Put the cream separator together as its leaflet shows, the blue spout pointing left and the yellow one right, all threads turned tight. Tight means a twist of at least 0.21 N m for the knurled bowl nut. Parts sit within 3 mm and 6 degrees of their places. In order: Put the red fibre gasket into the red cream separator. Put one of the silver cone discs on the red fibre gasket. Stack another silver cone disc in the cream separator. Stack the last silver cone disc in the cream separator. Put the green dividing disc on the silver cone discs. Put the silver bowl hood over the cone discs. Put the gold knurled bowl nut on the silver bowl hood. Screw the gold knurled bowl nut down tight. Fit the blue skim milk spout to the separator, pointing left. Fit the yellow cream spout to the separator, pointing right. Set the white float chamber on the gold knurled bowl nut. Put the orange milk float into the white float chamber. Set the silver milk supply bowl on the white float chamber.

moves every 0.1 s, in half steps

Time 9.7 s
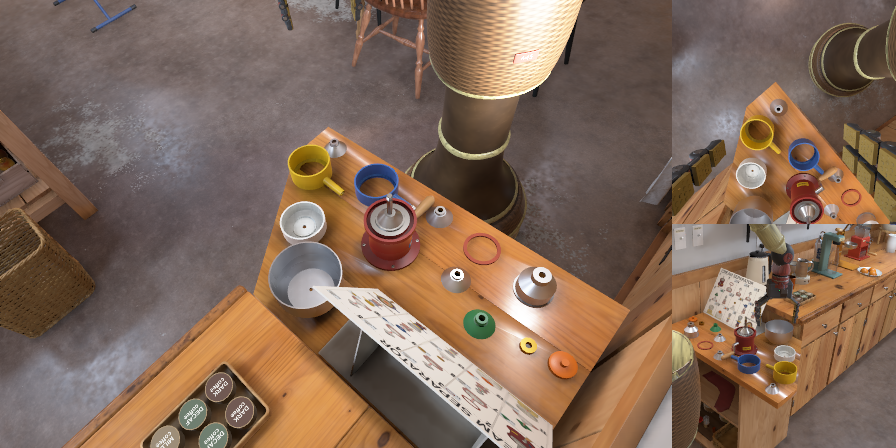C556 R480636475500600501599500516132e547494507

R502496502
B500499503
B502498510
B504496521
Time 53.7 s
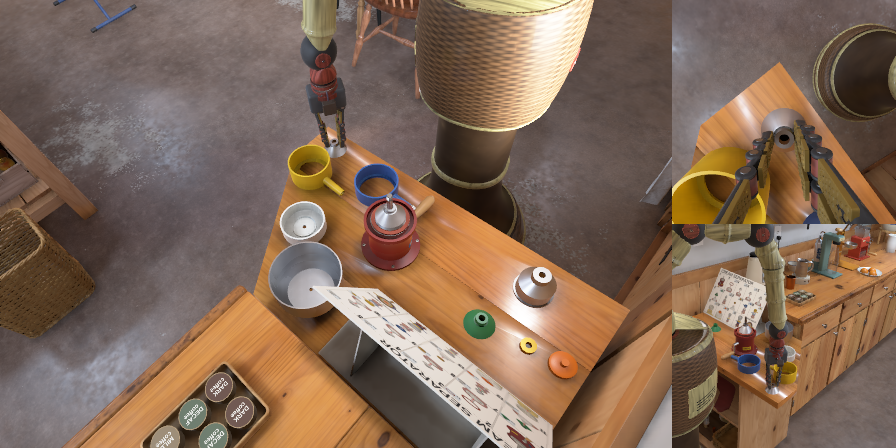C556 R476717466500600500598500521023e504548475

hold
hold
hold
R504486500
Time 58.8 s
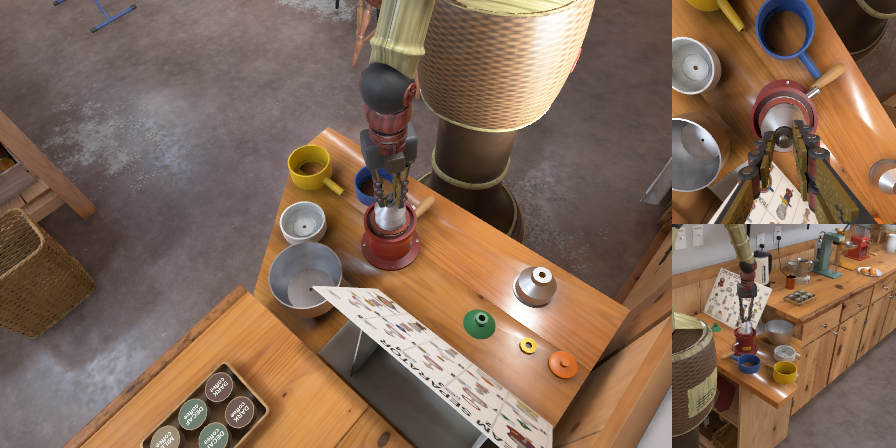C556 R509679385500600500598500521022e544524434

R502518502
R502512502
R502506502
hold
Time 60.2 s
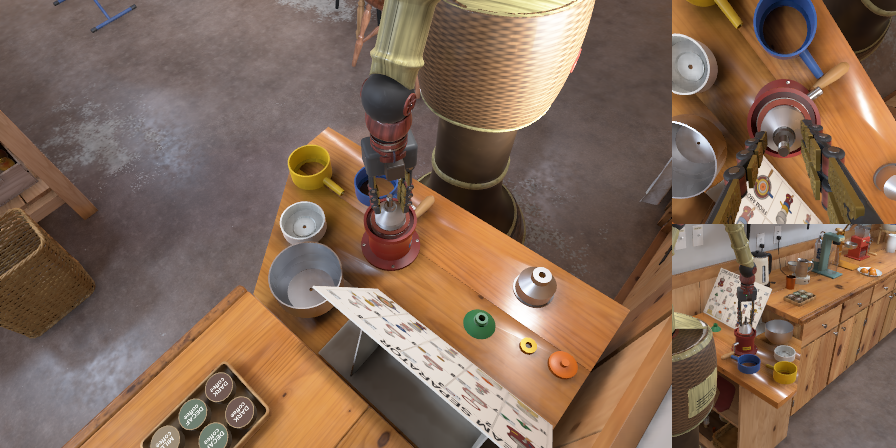C556 R510683385500600500598500521042e543527433

R502456502
R512434488
R530422468
R549442443
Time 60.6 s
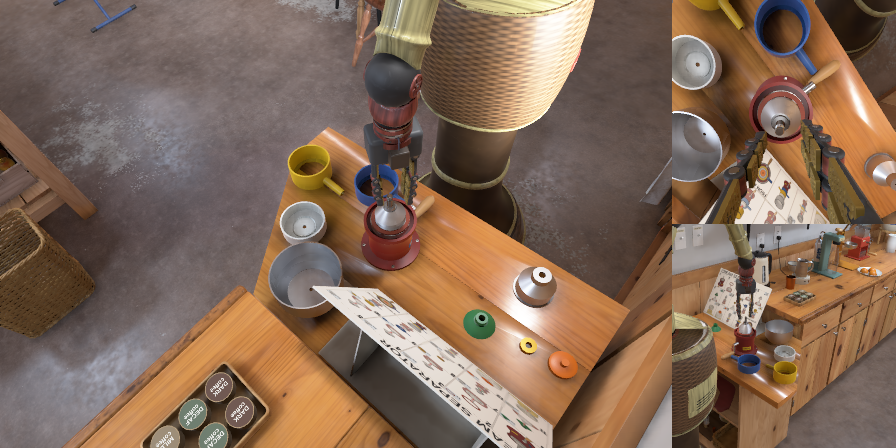C556 R512671382500600500598500521042e548519435

R563480425
R571522419
R569542417
R565552423
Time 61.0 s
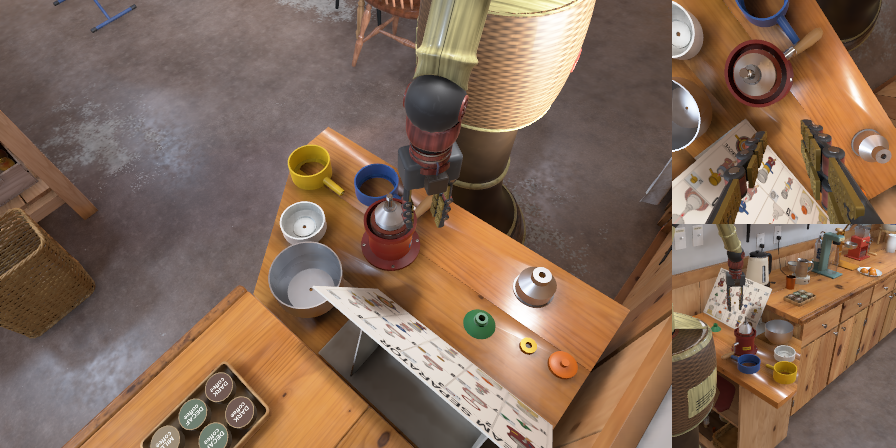C556 R526673366499600501598500521042e556524426

R563556427
R561562431
R559566433
R559570435
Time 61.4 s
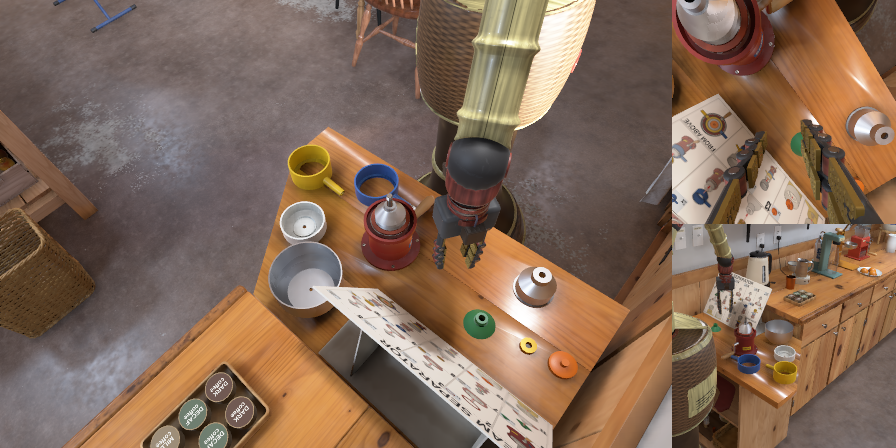C556 R539686350499600501598500521042e562537414

R557572435
R551570441
R543562449
R532550464
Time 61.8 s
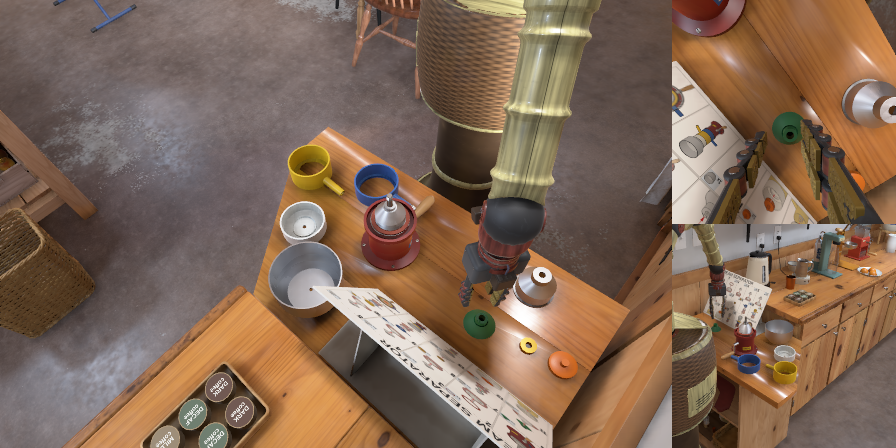C556 R550701337500600501598500521042e568553404

R520536478
R510522490
hold
hold
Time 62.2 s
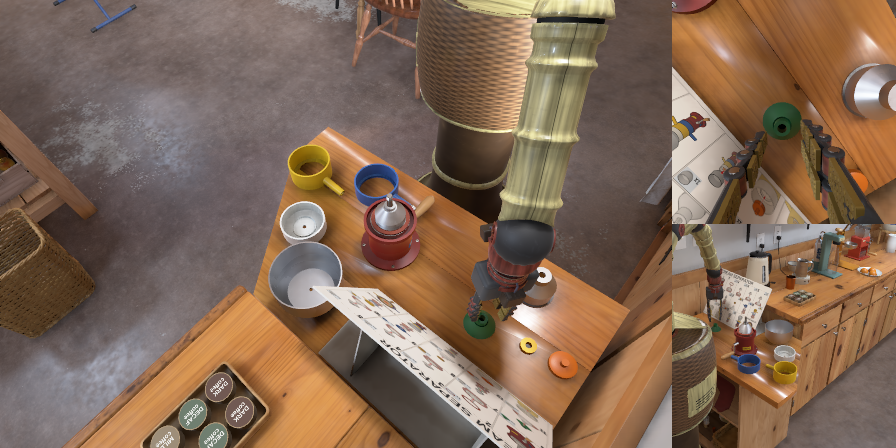C556 R553707334500600501598500521042e569559401

R498496502
hold
hold
hold
R498496504
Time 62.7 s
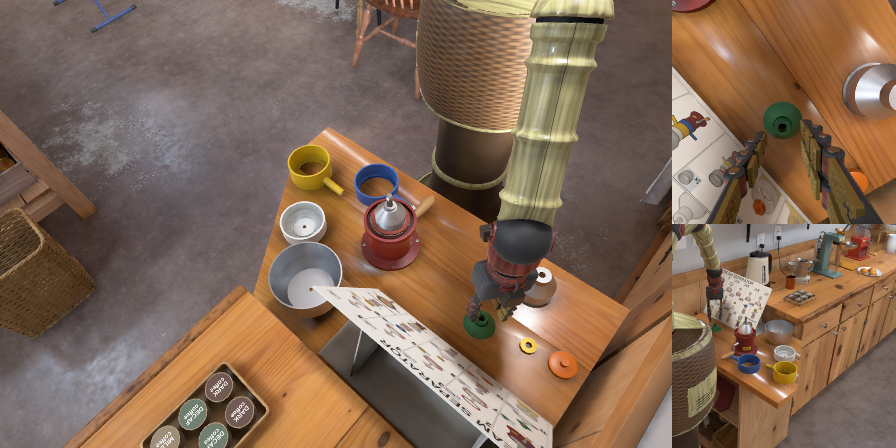C556 R553707334500600500598500521042e569559401

hold
hold
hold
R498514506
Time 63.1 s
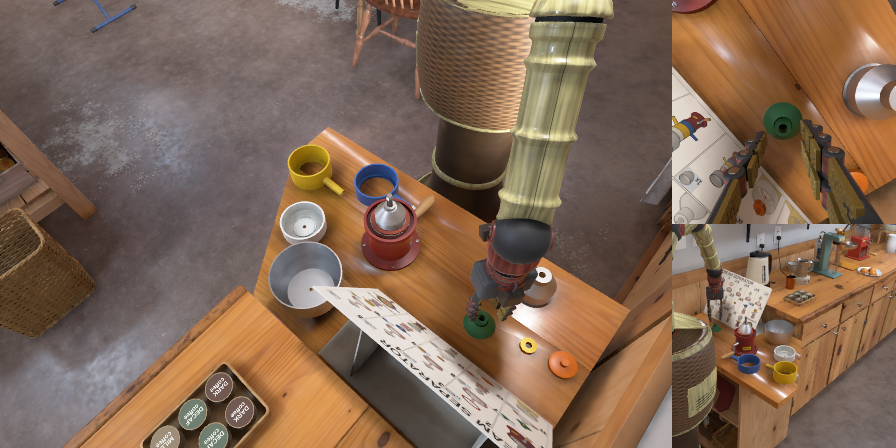C556 R553707334500600500598500521042e569559401

R496530506
R496540508
R496532502
R498524504
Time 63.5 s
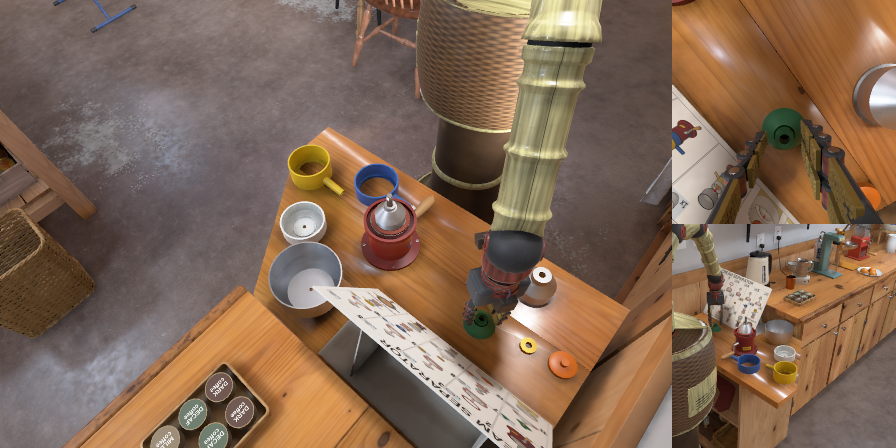C556 R552715334500600500598500521042e568565400

R500514502
hold
R500498504
hold
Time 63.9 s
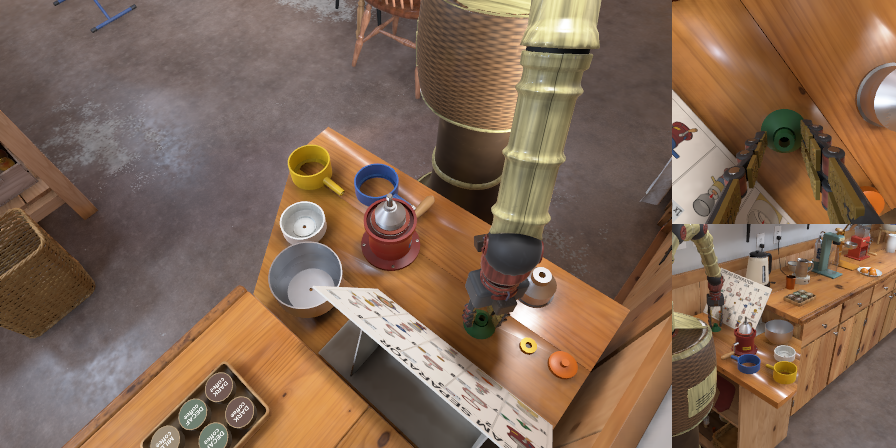C556 R552717334500600500598500521042e568567400

hold
R500496502500500500474
hold
hold
hold
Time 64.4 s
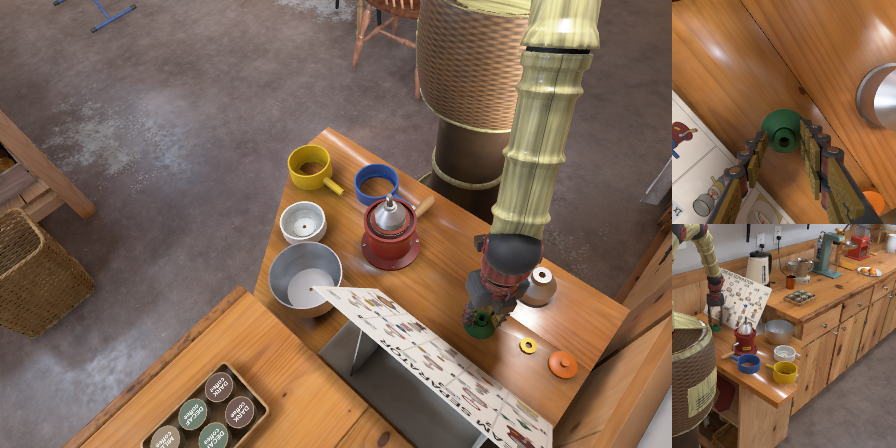C556 R552717334500600500598500521039e568567400

hold
hold
R498498504
hold
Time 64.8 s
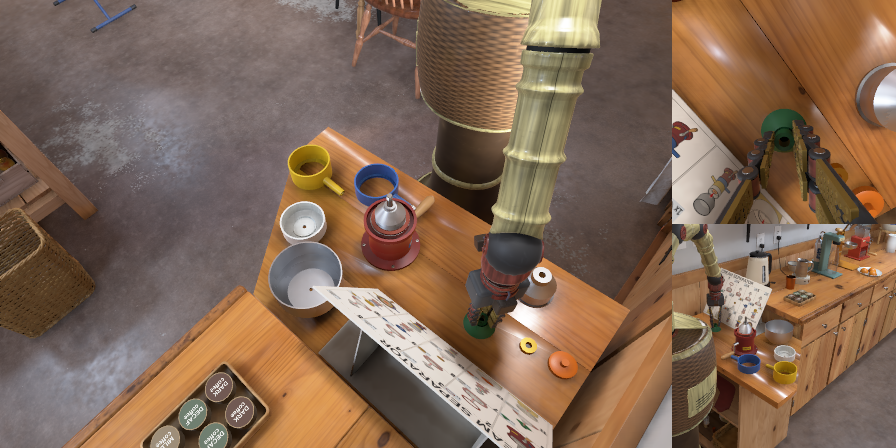C556 R552717334500600500598500521022e568567400

R498494504
R498474506
R492448510
R480422524
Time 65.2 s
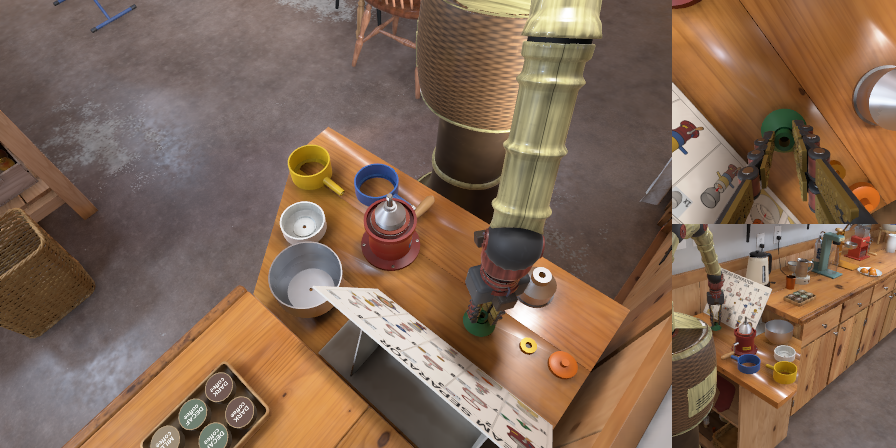C556 R552712335500600500598501521022e568562401

R469408540
R459406551
R453410559
R451416561
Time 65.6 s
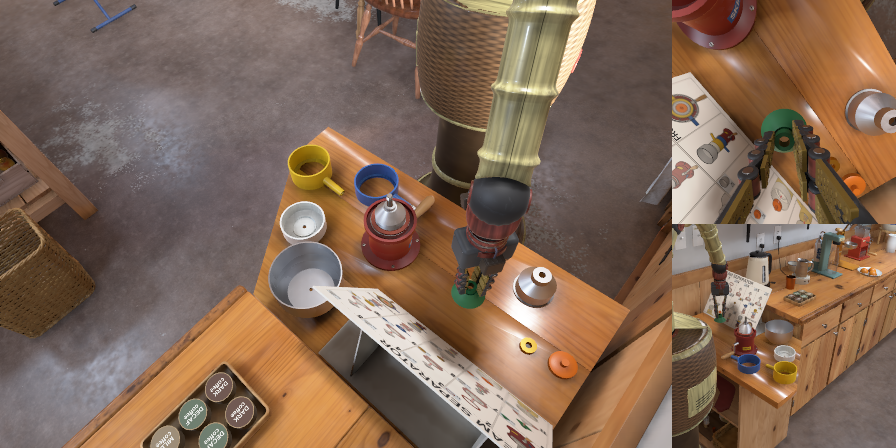C556 R544694345500600499598501521022e564544409

R449418561
R447422565
R445424567
R443426569
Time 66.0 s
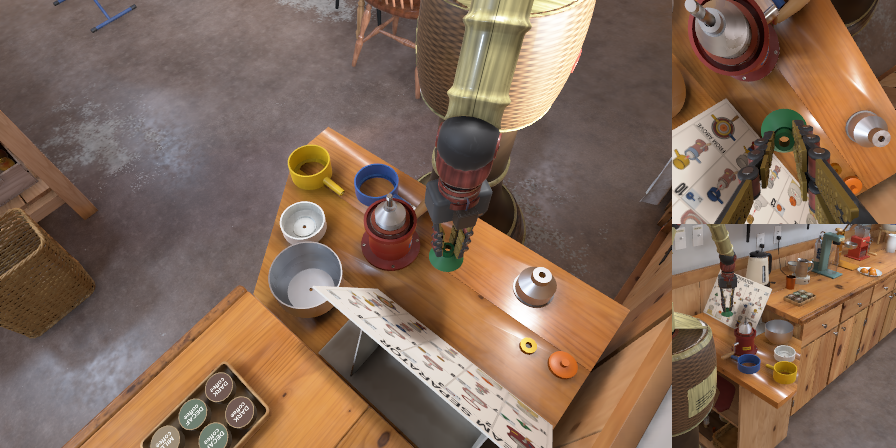C556 R533678357500600499598500521022e559529421

R443428571
R441432573
R439438575
R435452579
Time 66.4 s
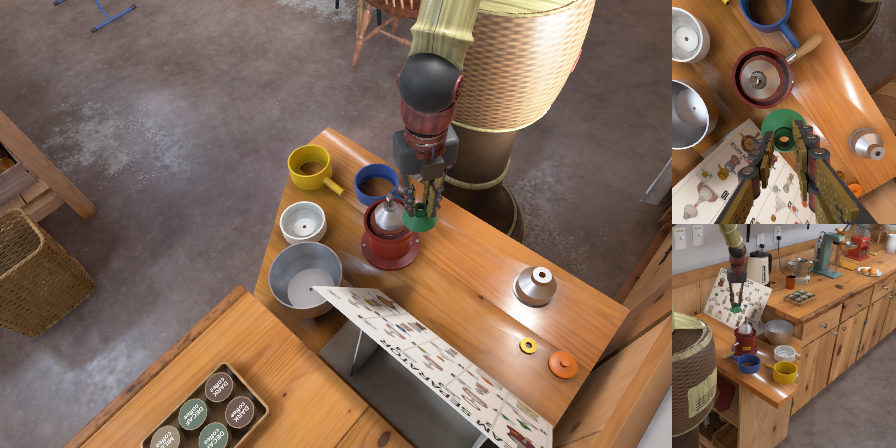C556 R521664372500600499598500521022e555517433

R433470579
R447504565
R465534544
R484546522
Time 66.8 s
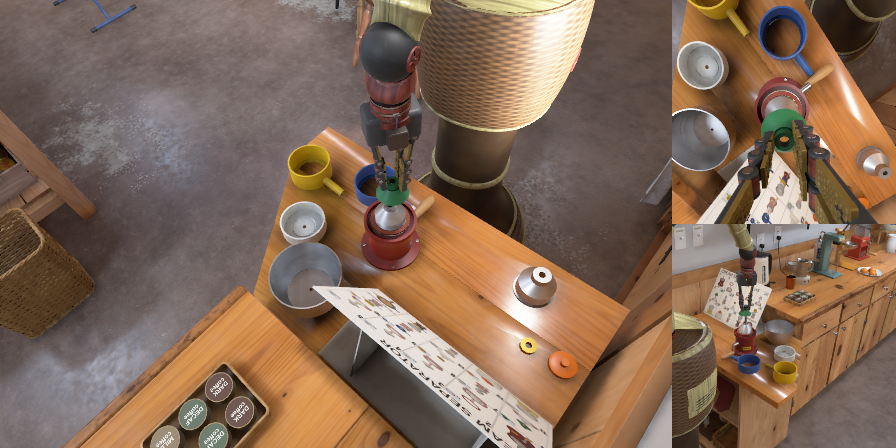C556 R510664385501600500598500521022e549515440

R496536506
R502516502
hold
hold
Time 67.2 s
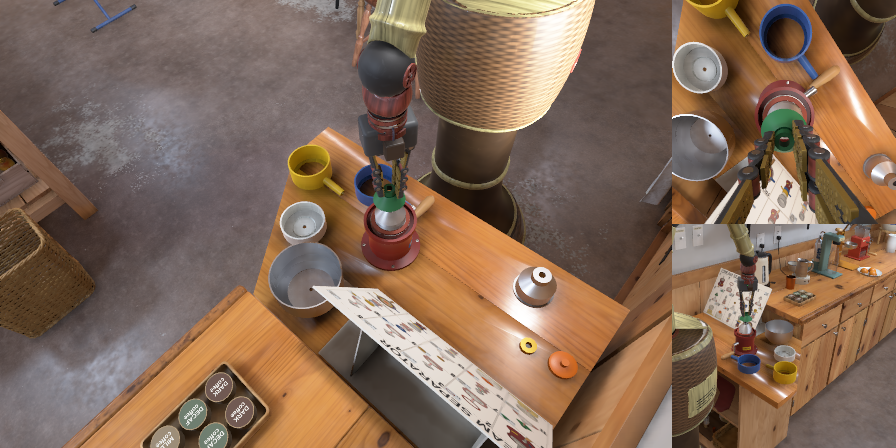C556 R509670386500600500598500521022e547518438

hold
hold
R500502500
R500506500
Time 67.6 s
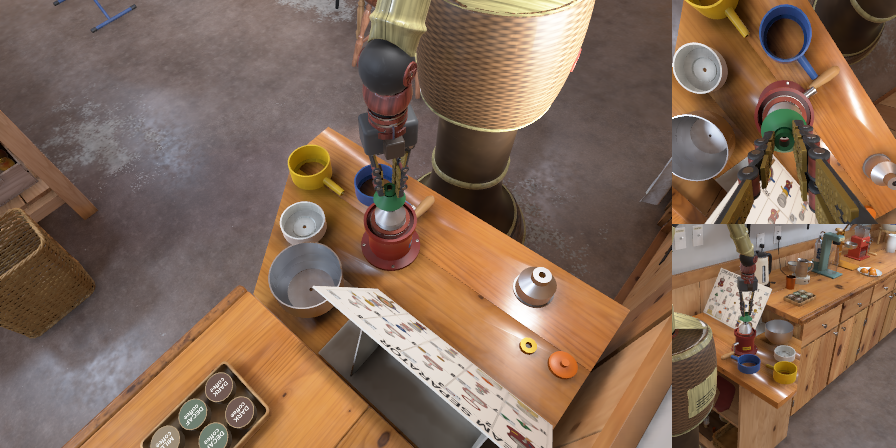C556 R509670386500600500598500521022e547518438

R502508500
R502506502
R502506502
R500506502
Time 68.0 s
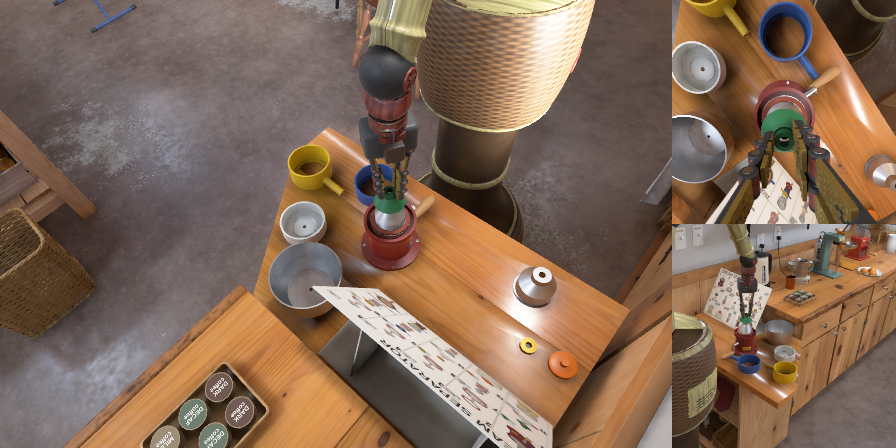C556 R509672386500600500598500521022e546519437

R500506502
R500506502
hold
hold
